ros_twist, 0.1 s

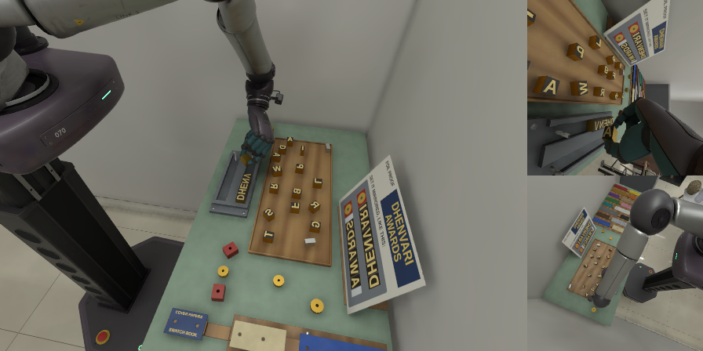R 387 236 90, -45 -45 -77, 76 -65 -7, 11, tips 15 29 124, 15 65 125, 6 45 63, -10 43 56, -22 42 51. Base. Camera 546 -294 610, -14 67 -73, 98 22 1

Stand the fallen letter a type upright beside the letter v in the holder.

twist: {linear: {x: -0.006, y: -0.102, z: 0.002}, angular: {x: 0.57, y: -0.45, z: 0.16}}
gripper: {position: 0.000}
thumb: {thumb_x: 0.000, thumb_y: 0.000, thumb_z: 0.000}
index: {index_x: 0.000, index_y: 0.000, index_z: 0.000}
middle: {middle_x: 0.000, middle_y: 0.000, middle_z: 0.000}
ring: {ring_x: 0.000, ring_y: 0.000, ring_z: 0.000}
little: {little_x: 0.000, little_y: 0.000, little_z: 0.000}
cmd_vel: {linear: {x: 0.000, y: 0.000}, angular: {z: 0.00}}
